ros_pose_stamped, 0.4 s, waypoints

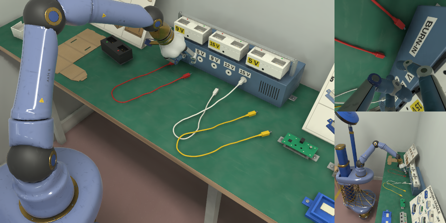R 677 7 70, 49 -14 -86, 83 -22 51, 31, tips 0 28 103, 19 11 147, -18 10 146. Base. Camera -146 -605 877, 53 45 -72, 64 -77 -1
pose: {position: {x: 0.6774, y: 0.0070, z: 0.0703}, orientation: {x: 0.765, y: 0.587, z: 0.158, w: 0.215}}
gripper: {position: 0.0313}
thumb: {thumb_x: 0.0000, thumb_y: 0.0283, thumb_z: 0.1026}
index: {index_x: 0.0186, index_y: 0.0108, index_z: 0.1468}
middle: {middle_x: -0.0184, middle_y: 0.0104, middle_z: 0.1462}
base: {forward: 0.0000, left: 0.0000, turn_left: 0.000}

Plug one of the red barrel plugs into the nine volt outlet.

pose: {position: {x: 0.6669, y: 0.0058, z: 0.0110}, orientation: {x: 0.784, y: 0.560, z: 0.150, w: 0.220}}
gripper: {position: 0.0310}
thumb: {thumb_x: 0.0000, thumb_y: 0.0282, thumb_z: 0.1019}
index: {index_x: 0.0185, index_y: 0.0109, index_z: 0.1468}
middle: {middle_x: -0.0183, middle_y: 0.0104, middle_z: 0.1462}
base: {forward: -0.0001, left: 0.0000, turn_left: 0.000}
